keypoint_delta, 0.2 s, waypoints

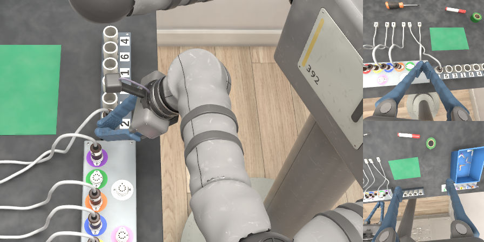R -263 776 793, 0 100 0, -9 0 100, 124. L -72 953 488, -59 80 7, 15 3 99, 0. Camera 1097, 6 88 47, 100 -6 0

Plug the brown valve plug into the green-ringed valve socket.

R500500500 L511510526507502535497502472
